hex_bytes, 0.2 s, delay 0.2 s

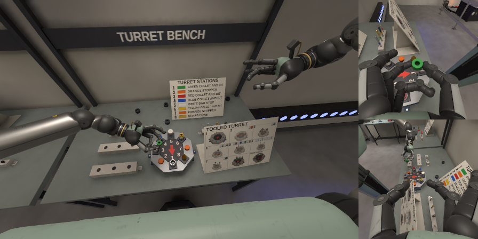R 293 264 412, -89 44 -7, -9 -2 100, 36, tips 0 -28 145, 23 102 129, 0 26 146, -23 103 129. L -99 498 272, 88 46 -14, -15 -1 -99, 18, tips 0 17 144, 23 -51 147, 0 -19 145, -23 22 97. Base. Head -5 50. Camera 752, 0 77 64, 100 0 0

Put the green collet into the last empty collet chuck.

7FD8007FD800800800B778008008008008008008008008008008008007028739DA800800800F98800800800800800800800800800800800800800800800800800
